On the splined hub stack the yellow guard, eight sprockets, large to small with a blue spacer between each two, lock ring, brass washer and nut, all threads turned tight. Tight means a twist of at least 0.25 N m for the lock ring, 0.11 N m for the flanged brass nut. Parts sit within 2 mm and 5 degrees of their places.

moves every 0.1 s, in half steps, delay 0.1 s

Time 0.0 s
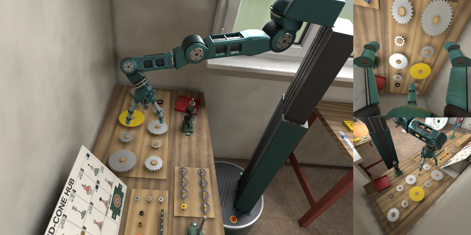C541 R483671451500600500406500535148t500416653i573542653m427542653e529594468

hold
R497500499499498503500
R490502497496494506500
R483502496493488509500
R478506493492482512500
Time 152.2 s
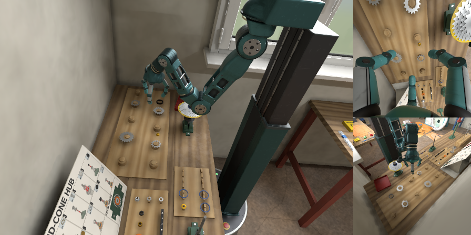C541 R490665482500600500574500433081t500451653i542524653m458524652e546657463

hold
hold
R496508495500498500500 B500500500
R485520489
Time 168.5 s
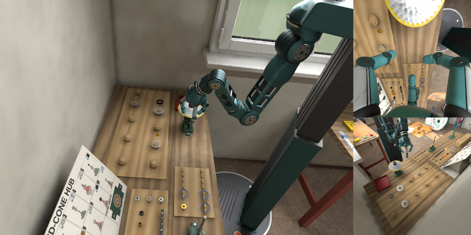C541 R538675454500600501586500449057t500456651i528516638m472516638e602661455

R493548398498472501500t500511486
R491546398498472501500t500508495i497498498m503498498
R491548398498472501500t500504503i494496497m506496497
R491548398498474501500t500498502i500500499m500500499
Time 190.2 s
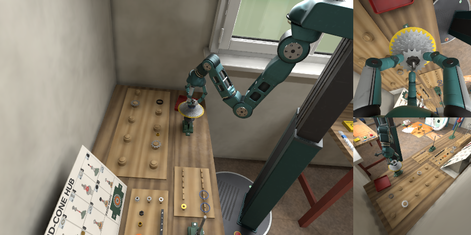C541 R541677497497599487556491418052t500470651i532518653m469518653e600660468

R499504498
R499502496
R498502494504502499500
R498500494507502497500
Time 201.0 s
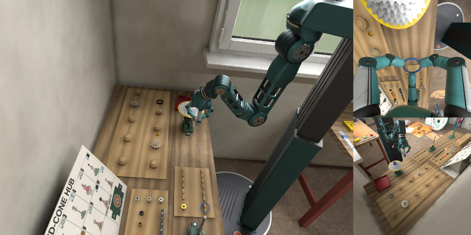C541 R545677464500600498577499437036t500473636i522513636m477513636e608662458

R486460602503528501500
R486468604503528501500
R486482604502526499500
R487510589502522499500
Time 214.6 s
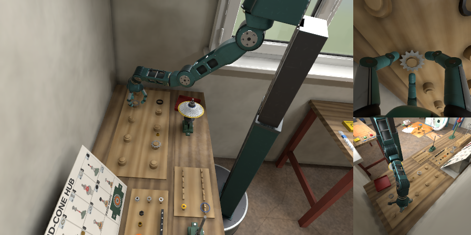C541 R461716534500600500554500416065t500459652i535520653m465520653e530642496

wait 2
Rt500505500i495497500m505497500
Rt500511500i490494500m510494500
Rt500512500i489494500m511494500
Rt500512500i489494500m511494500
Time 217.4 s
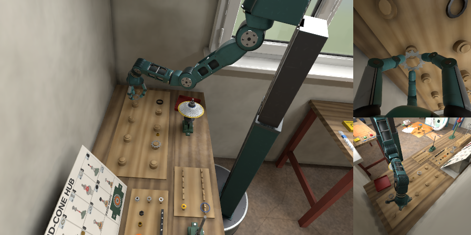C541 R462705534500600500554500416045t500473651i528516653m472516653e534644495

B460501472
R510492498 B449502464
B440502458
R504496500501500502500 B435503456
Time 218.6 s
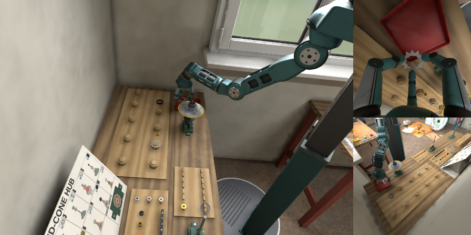C541 R532704537499600500530501404045t500473651i528516653m472516653e590644481

hold
hold
hold
R504488494
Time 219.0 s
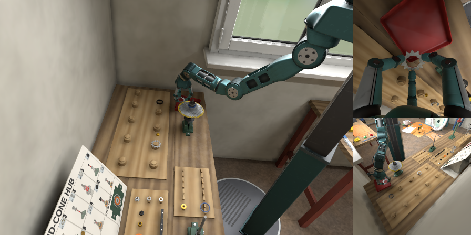C541 R530705537500600500530500405045t500473651i528516653m472516653e589644481

R502478489
R501464480500498500500
R504448473
R509424462500498500500
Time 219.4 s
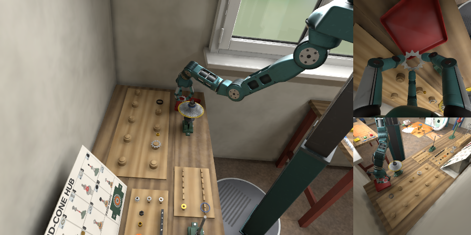C541 R531700535499600500530500405045t500473651i528516653m472516653e591645480

R513410450499496498500
R514406441
R516410436499496498500
R518416431499494498500
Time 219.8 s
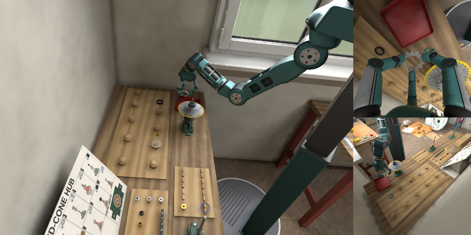C541 R534681524499600501532501405045t500473651i528516653m473516653e592648474

R520424424497492499500
R524440412497492499500
R528462406499490498500
R525494415499490498500
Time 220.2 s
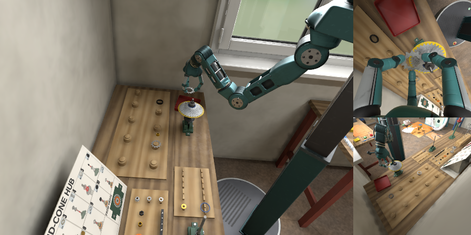C541 R538667507499600501537501407045t500473651i528516653m473516653e593651467

R521524432497492499500
R512540459
R506540483499498498500
R502528495
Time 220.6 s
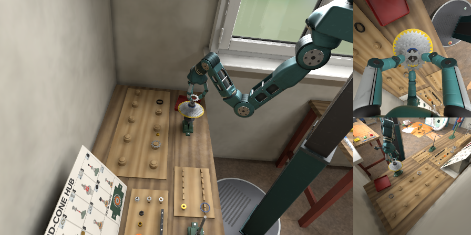C541 R542670495499600500542501409045t500473651i528516653m473516653e598654462

R499516498
hold
R500502500
hold
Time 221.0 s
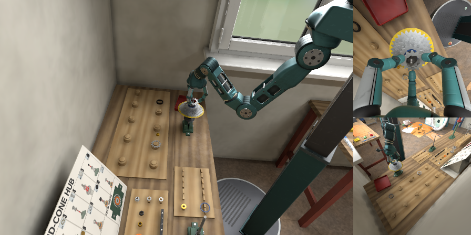C541 R542674495500600500542500409045t500473651i528516653m473516653e600655461

hold
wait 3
R501502502494500502500
R500506506488502507500
R501508508484504508500
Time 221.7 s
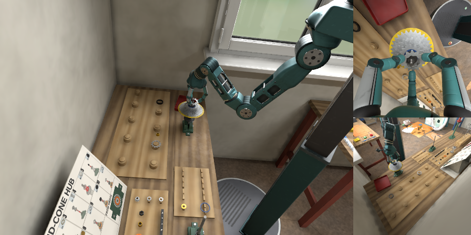C541 R542675495499600498542499409045t500473651i528516653m473516653e601655462

R502510510482504509500
R501510508484504508500
R500510504490502506500
R500506500
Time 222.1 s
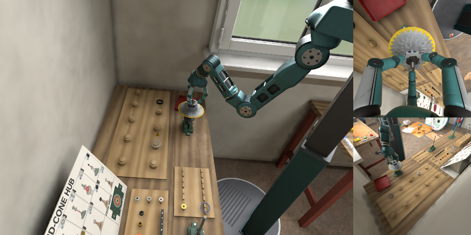C541 R542677496493599486540490409045t500473651i528516653m473516653e602656464

R499504498
R497502497502500499500
R496500495506500498500
R496500495507500495500
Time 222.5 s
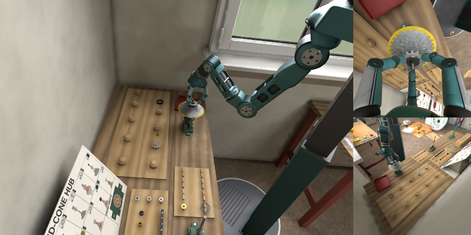C541 R542678496492599486540490409045t500473651i528516653m473516653e602656464

R499500496510500492500
R499500496512500491500
R499500496512500491500
R499502498510500492500
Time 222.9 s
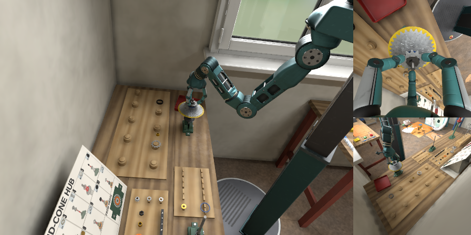C541 R541678496497600494539495408045t500473651i528516653m473516653e601656462

R500506500
R500510500
R500512500
R500512500
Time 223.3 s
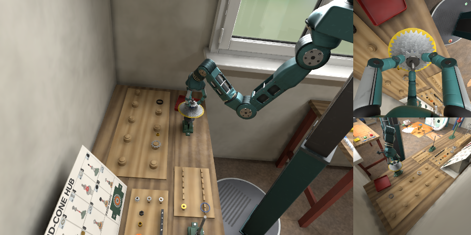C541 R541679495500600497539497408045t500473651i528516653m473516653e601656461

R500510500
R500508500
hold
hold
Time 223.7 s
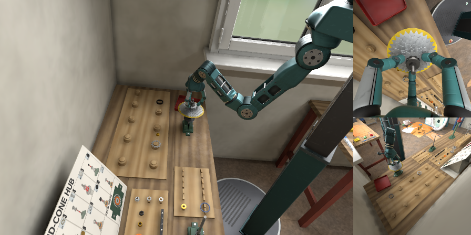C541 R541681495500600497539497408045t500473651i528516653m473516653e602656461

Ri481489492m519489492
Rt500506499i484491495m516491495
Rt500490504i501501502m498501502
Rt500464506i525515504m474515504
Rt500453504i536521502m466520503
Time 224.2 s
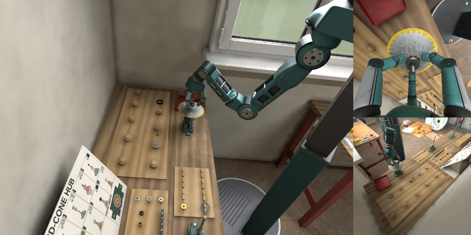C541 R541681495500600497539497408058t500462656i532518655m469518655e602656461

Rt500457498i539523498m464521499
Rt500474495i526515495m474515495
Rt500487496m484509495
Rt500495498
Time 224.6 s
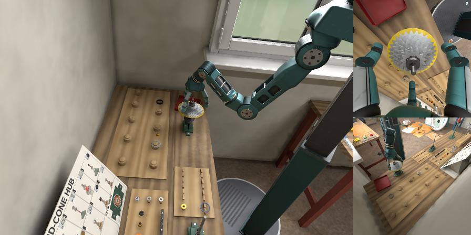C541 R541681496500600497539497408143t500419654i570540654m432539655e602656461

R500500500t500498499
hold
Rt500501500i499500500m501499500
R500490500503500501500t500511500i494497500m506497500
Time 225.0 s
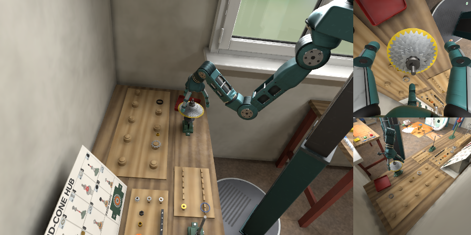C541 R541681496500600497539497408148t500416653i573542653m427542652e602656461

R502476499506500500500t500513500i490494500m511494500
R500454496i491495500m510494500
R501436491503498501500t500506500i491495500m510494500
R502436467500490500500t500505500i491495500m510494500
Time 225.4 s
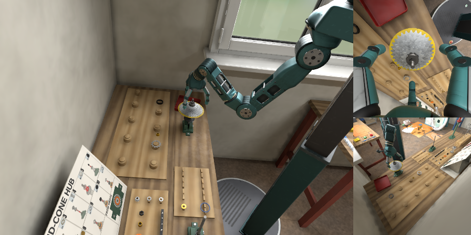C541 R542673495500600500540500408125t500429653i562536653m439535653e599655461

R507448435500480500500t500505500i491495500m510494500
R509470417499470498500t500505500i491495500m510494500
R509488417499464498500t500507500i491495500m510494500
R509502417499466498500t500508500i491495500m510494500
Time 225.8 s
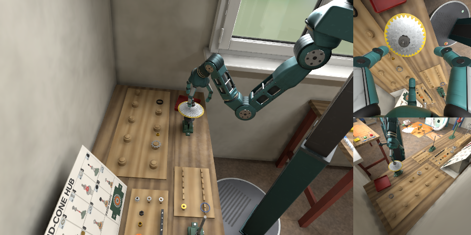C541 R543665480500600500557500418103t500436653i551529653m451528653e598655457

R510510415498470501500t500508500i491495500m510494500
R510522408498478501500t500508500i490494500m510494495
R509532402498486501500t500508499i490494495m510494490
R511538399500486500500t500508500i490494491m510494486
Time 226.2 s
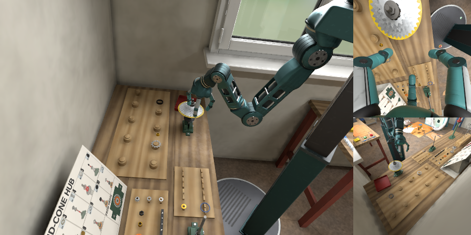C541 R545669461500600500569500428077t500447653i539523652m465520648e605658449

R512540399500480500500t500510499i490494486m506496491
R511542399497474499500t500512493i492495488m504498493
R511542399497470499500t500512489i497498493m503499496
R511542399498470501500t500512486i498499497m502499498
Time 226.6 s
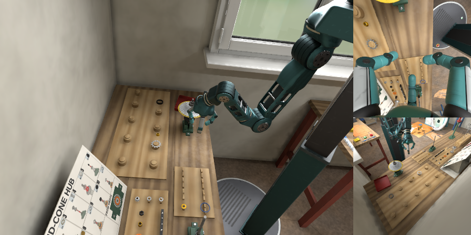C541 R547678440500600500581500441053t500461646i528516638m472516637e612660444

R511542399498470501500t500508495i498499498m503498498
R511540399498470501500t500497503i500500499m501500500
R511540399498470501500t500498501i499500500
R511542399498470501500t500502496i499499500m501500500
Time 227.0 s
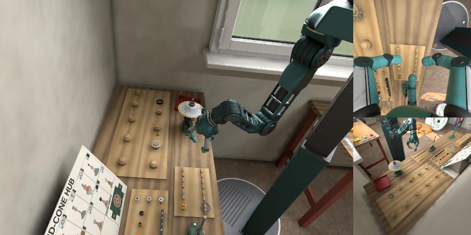C541 R550686419500600500592500460049t500464643i527516636m474515636e616661440

R511542399497470499500t500506497i494497498m505497498
R510540398497472499500t500501497i501500500m499501500
R511540399498474501500t500501498
R510540398498476501500i503502501
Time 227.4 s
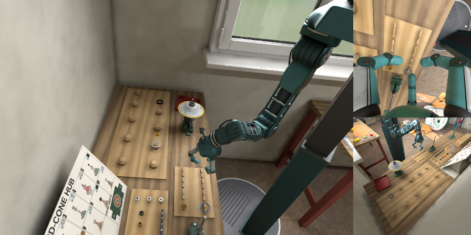C541 R552695398500600500598500479045t500468638i526515636m474515636e616660435

R511540399498476501500
R509536407498480501500
R508534420498482501500
R505526436498486501500
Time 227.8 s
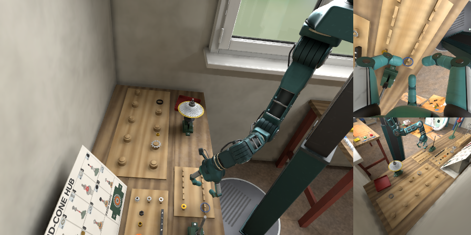C541 R554703379500600500600500494046t500469637i527516636m473516636e614658427

R505518451498490501500
R503510469
R502506484500498500500
R500502494
